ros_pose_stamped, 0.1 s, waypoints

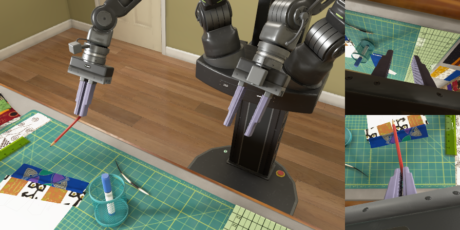R 645 -320 127, 52 -1 -85, 19 -97 13, 5. L 565 112 208, 53 -9 -84, 8 100 -6, 42. Camera 1122 276 683, -67 -41 -62, -53 85 0
right_pose: {position: {x: 0.6449, y: -0.3203, z: 0.1269}, orientation: {x: 0.956, y: 0.109, z: 0.270, w: 0.036}}
right_gripper: {position: 0.0052}
left_pose: {position: {x: 0.5648, y: 0.1116, z: 0.2080}, orientation: {x: 0.029, y: 0.959, z: -0.041, w: 0.280}}
left_gripper: {position: 0.0420}

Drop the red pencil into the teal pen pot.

right_pose: {position: {x: 0.6734, y: -0.2910, z: 0.1740}, orientation: {x: 0.905, y: 0.311, z: 0.267, w: 0.109}}
right_gripper: {position: 0.0000}
left_pose: {position: {x: 0.5647, y: 0.1113, z: 0.2081}, orientation: {x: 0.029, y: 0.959, z: -0.041, w: 0.280}}
